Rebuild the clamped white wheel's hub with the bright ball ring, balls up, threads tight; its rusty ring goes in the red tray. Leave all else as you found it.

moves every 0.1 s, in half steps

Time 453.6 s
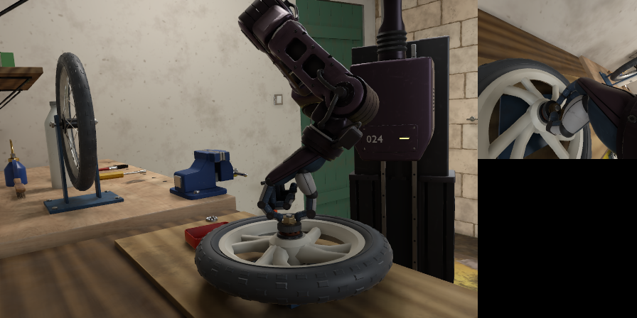C507 R515544392500600500402500520007t515525591i515553592m505536563r492534555l482533550e514461437

R502498500500496500500
R502498500500496500500t500499499i500498499
R502500500500466500500t500503497i501496497m500500498r499500498l500501498
R500500500500422500500t500507497i501493496m500500497l500500498e476476533
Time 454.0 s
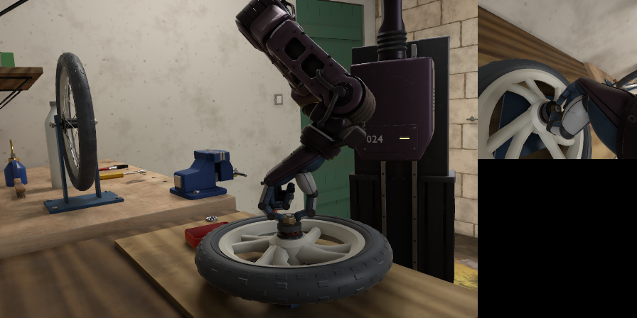C507 R514544392500600500400500501006t515525590i515551591m505536561r492534554l482533549e513460438

R500498502500396500500r500500497
R502498502500390500500t501508497i502492497m500500497l501500498e418510566
R504500501500388500500m500500497r500500498e384554580
R502500500498388498500r500500498l501501498e380582591
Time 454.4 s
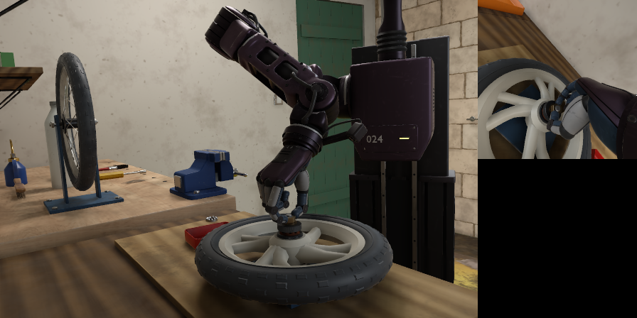C507 R514544392500600501430501428005t515526590i516552592m505536558r492533552l483533547e497462451

R502498500498390498500m500500497r500500498l500500498e401584593
R502498500500390500500
R504500499500400500500m500500497r500500498l500500498
R504500499498418500500
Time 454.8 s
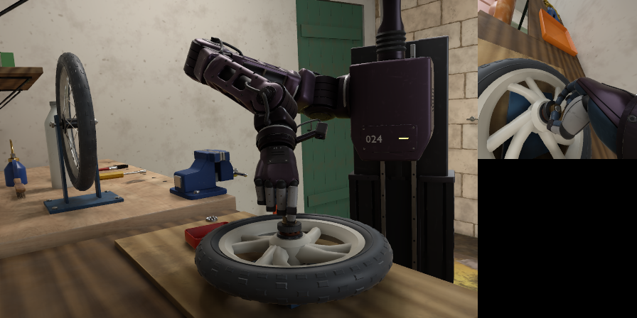C507 R514544392499600501498501400005t514526590i516551592m505536555r492533550l482533544e483473467

R502500500500428498500
R502500500500432498500m500501499r500501499l500501499e490516512
R502498500498432500500
R502498500498430500500
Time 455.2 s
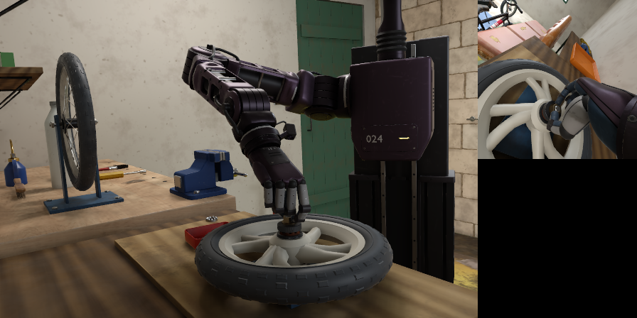C507 R514544391500600500547500412006t515526590i516551592m505537553r492534548l482534543e481476470

R502500500500426500500
R504500501500410500500r499501499l500501499
R504500501500398500500
R504500501500390500500e528534432
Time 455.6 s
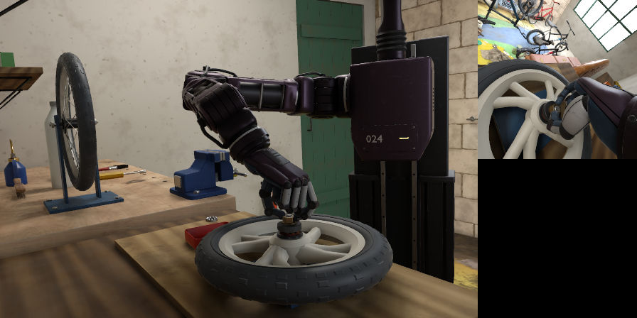C507 R515544391500600501591500460006t515526590i516551592m505537553r491535547l482535543e480489464

R504498501498402500500
R504498501498442500500i500491495r500501499
R504498501500480500500
hold
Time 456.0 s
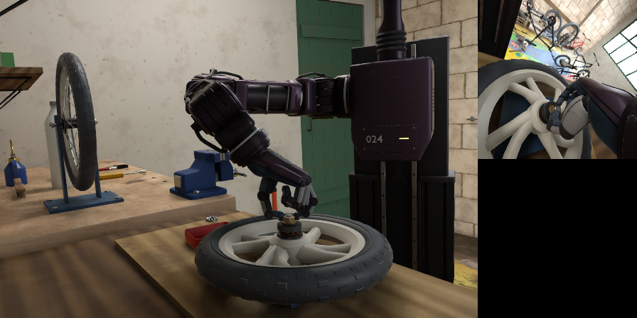C507 R515544391501600500600499495006t515525590i515551592m505537553r491536547l482535542e485492455

hold
R502500500500502502500t501505498i501494497
R502500500500510502500t500501500i500499500
R502500500500548502500t500498500i500502500
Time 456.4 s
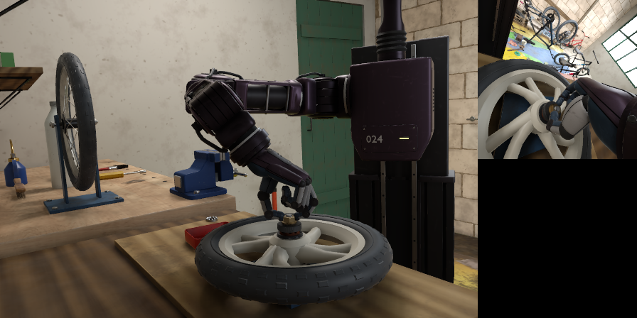C507 R515544391500600500599500487007t515525590i515551592m505537553r491536547l482535542e485492455

R500500500500588502500t500496500i500504500e469476563
R498498502500604500500t499494501i499507500m500500501r500500501l500500501
R500498502498606500500t499495500i499507500m500499505r500499503l500499503e484446556
R502498502498594500500t499499500m500499506r500497504l501497503
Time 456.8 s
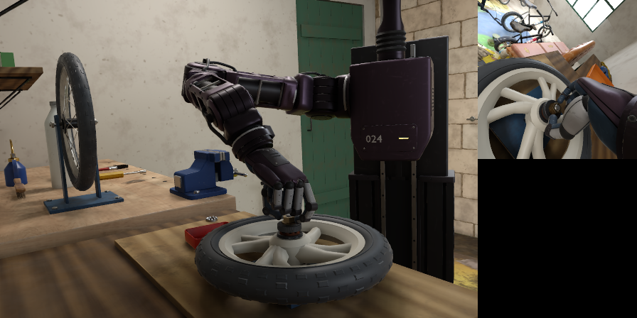C507 R514544391499600501572501430015t514519591i514557592m505537555r491535548l482535543e480484467

R504498501498578498500i500501500m500499506r500499505l500499503
R502498502500568498500m500500504l501498503e511448506
R503500504500570500500t500501500i500499500m500500503r500499503e505480503
R503500504500574500500r500500502l501499502e494516503
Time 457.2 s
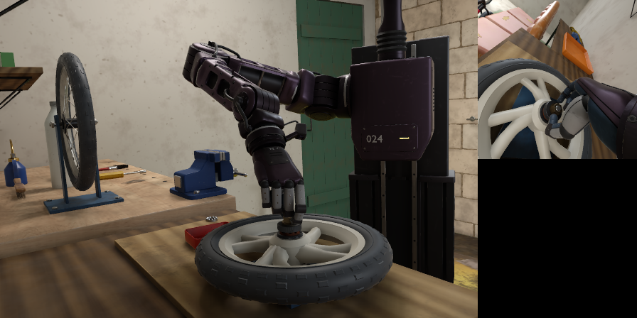C507 R514544392500600501525501403014t514520590i514559592m505536561r492534553l482532547e481475470

R500498500500578500500r500500502e495530493
R500496498498590500500l500500501
R502498500498602502500r500500501l500500501e523498447
R504498499500610502500r500500501e541478425
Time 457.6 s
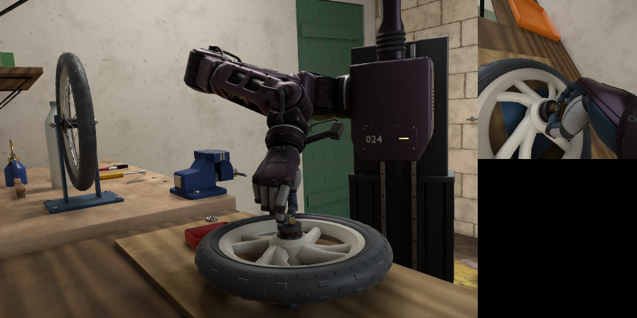C507 R514544392500600500461500408014t514521591i514558592m505536562r492534555l482532549e482478464

R506500501500612500500e565448413
R504500501500614502500l500501501e591426408
R502498502503614504500e610422413
R503496504502614502500e618434422
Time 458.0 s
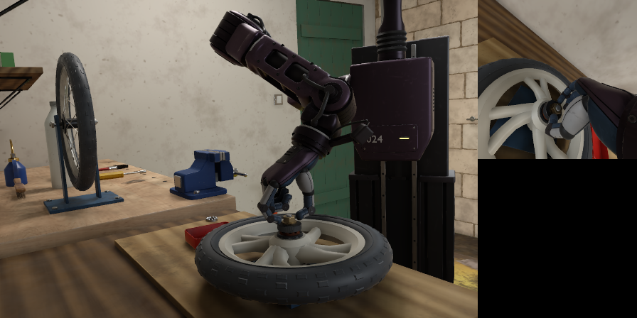C507 R514544392501600500403501474014t514521591i514558592m505536562r492534555l482533550e500466446

R503496504500612502500e608458436
R504496501500580502500e576480458
R504498499500536500500
hold
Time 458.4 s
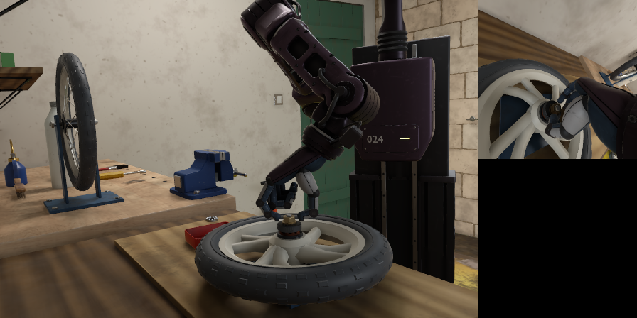C507 R515544392500600499402500521014t514521591i514558592m505536562r492534555l482533550e515460437

hold
hold
hold
Rt501505500i501495500
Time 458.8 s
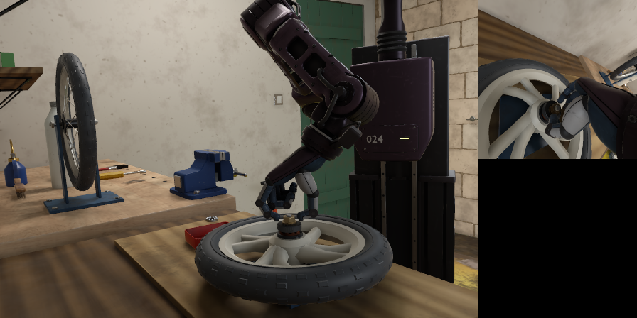C507 R515544392500600500402500521014t514521591i514558592m505536562r492534555l482533550e515460437

R502498500500498500500
R502498500500496500500i500495500
R502498502500496500500t500502500i500495500
R502498502500496502500t499498499i500499499
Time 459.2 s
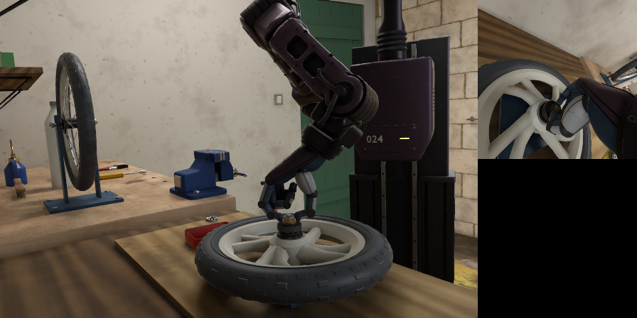C507 R515544392500600500402500519007t515525591i515552592m505536562r492534555l482533550e515460437

R502500502500490502500t500501498i501496498m500500499r500500499l500500499
R502500500500454500500t500505497i501494496m500500497r500500497l500500498
R500498500500414498500t500506497i501493496l501500498e451490542
R500498502500394500500t501507498i502492497m500500497l501500498e431496557
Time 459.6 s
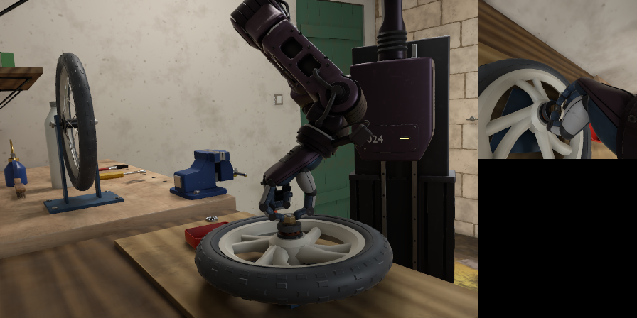C507 R514544392500600500403500476006t515525589i515551591m505536559r492534553l482533548e510458441

R502498500500388500500m500500497r500500498l501501498e407524570
R504498499500390500500t500508498i501492497r500500498e389560581
R504500499500388498500t500507497m500500497r500500498l500500498e387584594
R502500500498392498500r500500498l500500498e416568588
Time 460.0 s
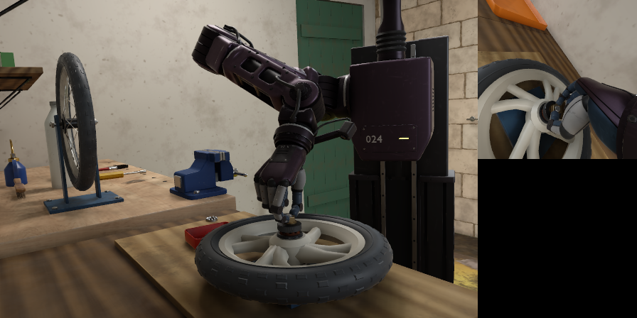C507 R514544392500600501443501418005t515526590i515552592m505536556r492534551l482534546e489468458

R502500500498396500500e443550576
R502500500500406500500m500501498r500500498l500500498
R502500500500418498500
R502500500500424498500
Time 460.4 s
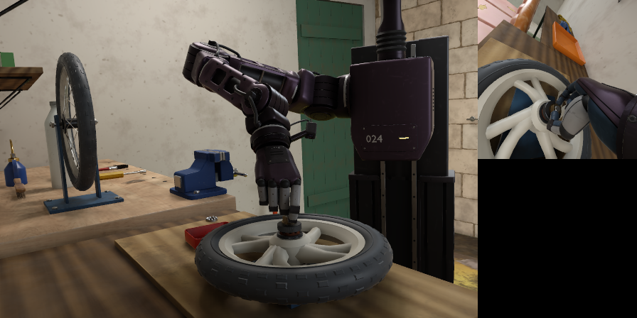C507 R514544392500600501509501400006t515526590i515552592m505537554r492534549l482534544e481474469

R502500500500428500500m500501499r500501499l500501499
R502500500500430500500
R502500500498430500500
R504500499498420500500
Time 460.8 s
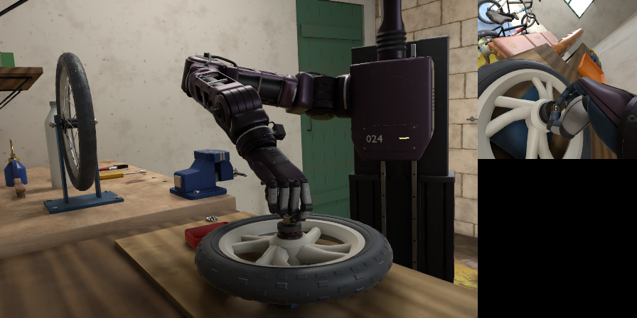C507 R514544391499600500563501422006t515526590i515551592m505538553r492534548l482535543e480481469

R504500499500406500500r500501499e506552464
R504500499500394500500
R504500499500390500500
R504498501500416498500
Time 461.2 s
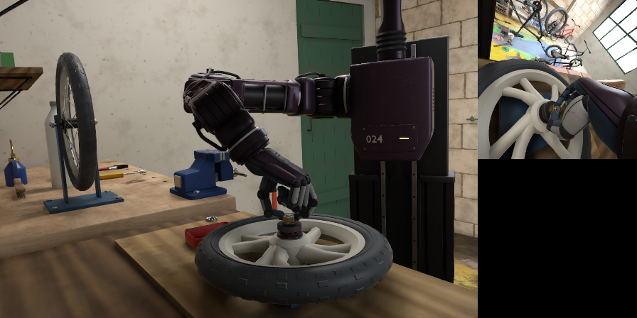C507 R515544391500600500599500485006t515526590i515551592m505538553r492535547l482535543e483491459

R504498501500460500500
hold
R504500501500498502500
hold
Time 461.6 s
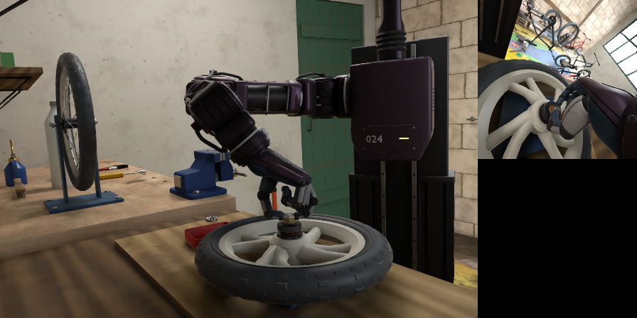C507 R515544391500600500600500495006t515526590i515551592m505538553r492535547l482535543e485492455

Rt500507497r499501500
Rt500503499i501496498e500494502
R502500500500502502500t500499500i500501500r500499500
R502500500500532502500t500498500i500503500r501499500
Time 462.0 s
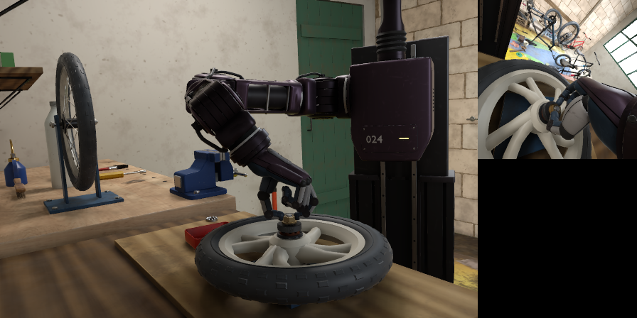C507 R515544391500600500600500492007t515525590i515552592m505538553r492535547l482535543e485492455

R500500500500574500500t499495500i499505500e471482554
R500498502498600500500t499495501i499505500
R500498502498610500500t499497500i499504500m500500501r500500501l500500501
R502498502498600500500t500499500m500499504r500499503l500500502e491440548
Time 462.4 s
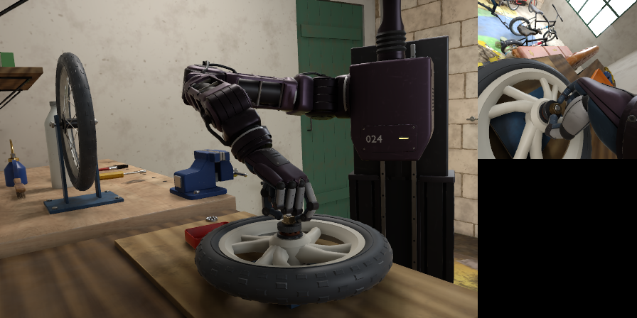C507 R514544391499600501570501428015t514520590i514557592m505538553r492535548l482535543e480486467

R502496502498584500500t500501500m500500505l500499502
R502496502500572500500m500500505r499499505l501498505
R502500502500568498500m500500505e509466503
R503500504500572498500m500499504r500500503e496512503
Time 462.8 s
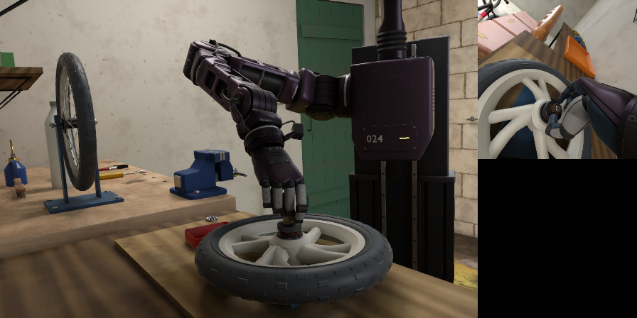C507 R515544392500600501524501403014t514521591i514558592m505537560r492534553l482533548e482474469

R502498502500576500500m500499503r500500502e491532497
R500498498498584500500r500500502l500500501
R500498498498596502500l500500501
R502498500500608502500e533488435
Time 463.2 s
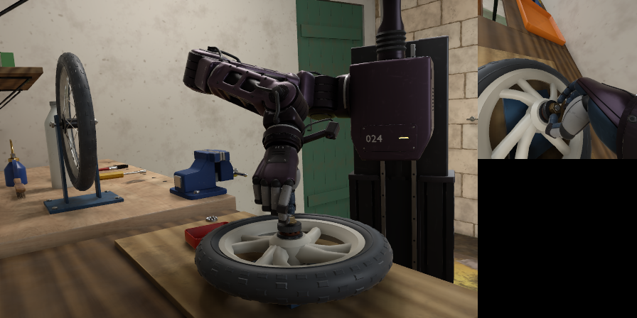C507 R514544392500600500460501408014t514521591i514558592m505536562r492534555l482532550e482478465

R504498501500612500500e560456416
R504500501500612502500e583430410
R502498502500612502500e604422412
R502498502502612502500e616430420
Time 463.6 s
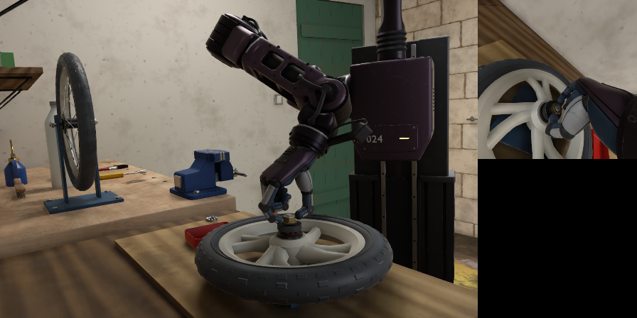C507 R514544392501600500406501466014t514521591i514558592m505536562r492534555l482532550e497466448

R502496502502614502500e609454429
R504496501500598502500
R504498501500556502500e536502473
R502500502
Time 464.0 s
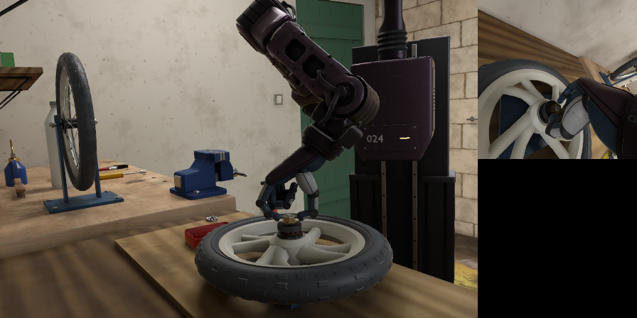C507 R514544392500600500402500521014t514521591i514558592m505536562r492534555l482532550e513462437

hold
hold
hold
Rt501503500i501496500
R502498500500498500500t501505500i501495500e508492501
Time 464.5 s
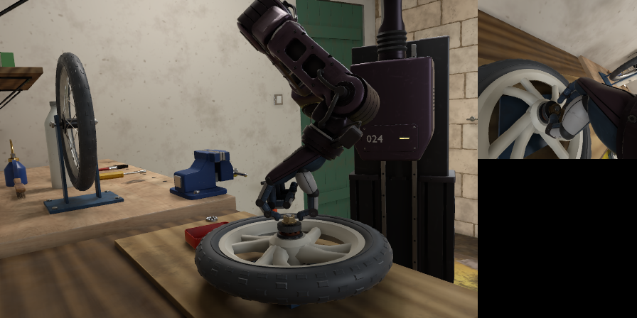C507 R515544392500600500402500521013t514521591i514557592m505536562r492534555l482532550e513461437

R502498502500496500500i501495500e508490501
R502498502500496500500t500503500i500495500
Rt500498499i500499499
R502500500500490500500t500501498i501497498m500500499r500500499
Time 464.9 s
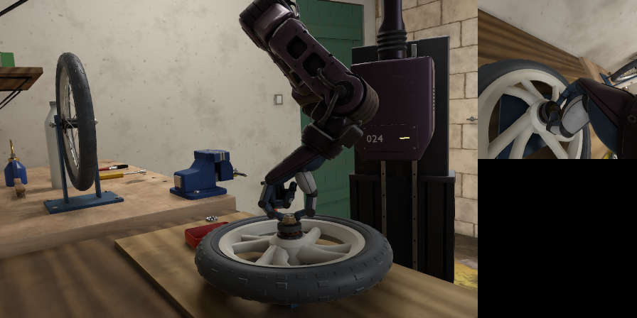C507 R515543392500600500402500519007t515525591i515552592m505536562r492534555l482532550e514460437

R502500500500452500500t500505497i501494496m500500497r500500497l500500498
R500498500500412500500t500507497i501493496l501500498
R500498502500394500500i501494497m500500497
R502498502500392500500t500507497i501492497m500500497r500500498l501501498e411522569
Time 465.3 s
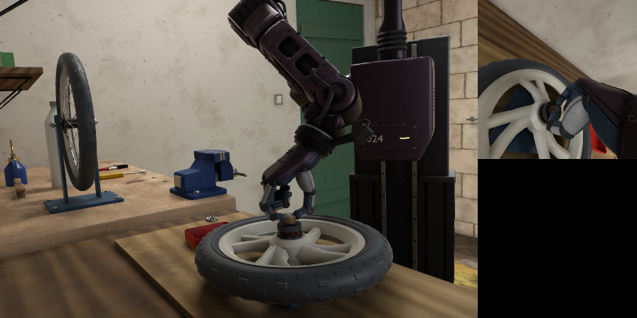C507 R514544392500600500406500466006t515525590i515551591m506537559r492534553l483532548e508457444

R504500501500388498500r500500498e381562585
R502500500500388498500t500507498m500500497r500500498l500500498e381586595
R502498500498390500500i502491496r500500498l500500498e407582592
R502500500498392500500
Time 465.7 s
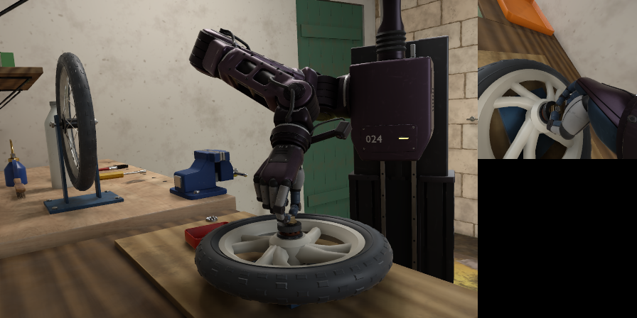C507 R514543392500600501460501408006t515526590i515551592m506537556r492534550l482533546e485472462

R502500500500404500500m500500498r500501498l500500498
R502500502500418498500
R502500502500424498500
R502500500500428500500m500501499r500501499l500501499
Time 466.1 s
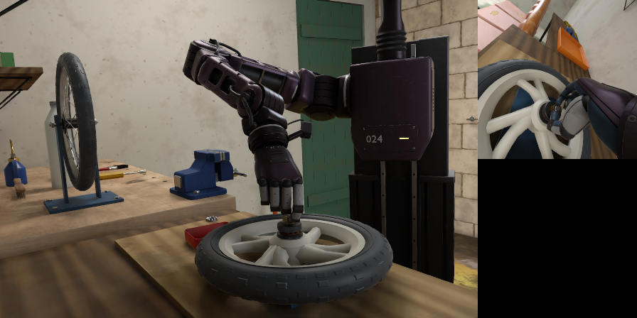C507 R514543392500600501524501403005t514526590i516551592m506537554r492534548l482533544e482473469

R502500500500432500500
R502500500500432498500
R502500500500418500500
R504500499498402500500t501507497r499501499l500501500e505556462
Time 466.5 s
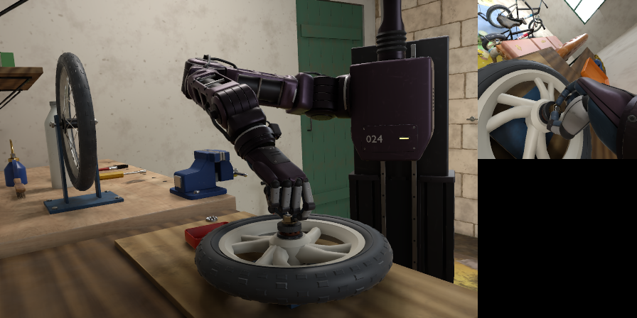C507 R515543392499600501570501428006t515526590i516551592m506538553r492535548l482534543e480484468

R504500499498392498500
R504500499500392498500
R504500501500422500500
R504500501500464500500e517502469
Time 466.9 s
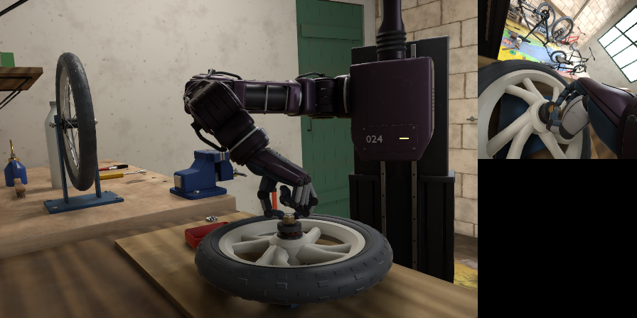C507 R515543391501600500600499491006t515525590i516551592m506538553r491536547l482535543e484492456

hold
hold
Rt500507497i501493496
R502500502500510502500t500503499i500497499
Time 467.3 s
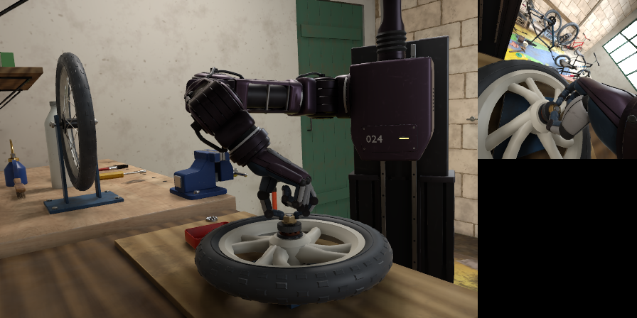C507 R515543391501600500600499494006t515525590i516551591m506538553r491536547l482535543e485491455

R502500500500548502500t500499500i500501500
R500500500500588502500t500497500i500503500
R500498502500606500500t500495501i500505500e472462568
R500498502498604500500t500495500i500504500
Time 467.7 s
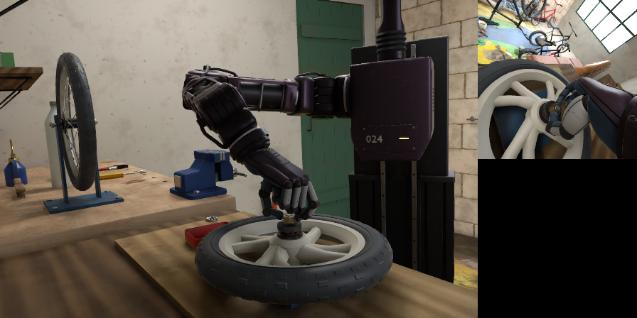C507 R514544391499600501583501445011t515522590i516554592m506538553r491536547l482535543e480487465

R502498500498592500500t500498500
R502498500498576500500i499502500m500500501r500499501l500500501e511432514
R502498502500568500500i499502500m500499505r500500503l500499503e515440503
R503498504500568500500t499501500m500500505r500499503l500499502e507474503
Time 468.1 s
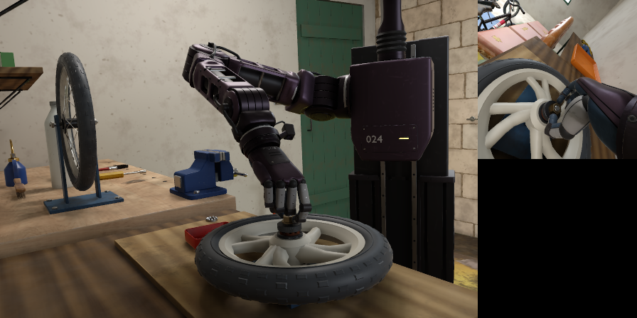C507 R514544391499600501538501408014t515520590i515557592m506537555r491535548l481535544e481474469

R503500504500572500500m500500505r500499506l501498504e494514503
R502498500498574500500m500500505l500500503e493528495
R500498498498584500500
R502498500498598500500r500500502l500500501
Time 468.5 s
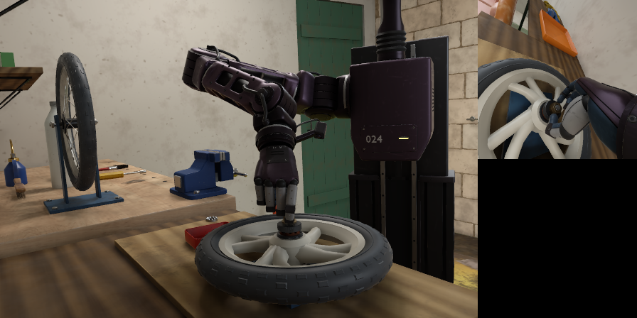C507 R514544392500600501492501400014t514521590i515558592m506537561r491534554l482533548e481477467

R504498499500608500500l501500501e536482432
R504498499500612500500e565450413
R504500501500612502500l500500501e591426408
R503498504503612504500e608424413
